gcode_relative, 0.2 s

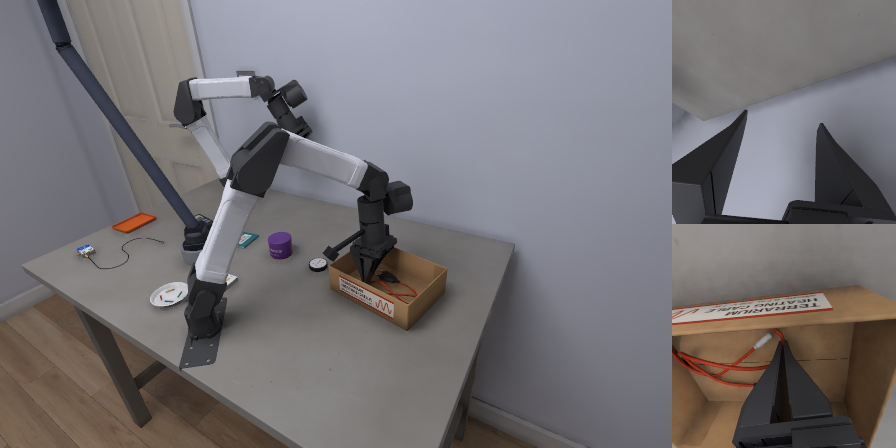R 423 -246 27, 5 -9 -99, -68 72 -10, 2. L 298 240 175, 46 -16 -88, -2 98 -19, 75. Camera 289 -919 558, 9 87 -48, 99 -14 -5

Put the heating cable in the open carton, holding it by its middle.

T1 G91 G1 X0.1 Y0.3 Z-0.1 A0.0 B0.0 C0.0 S14.0
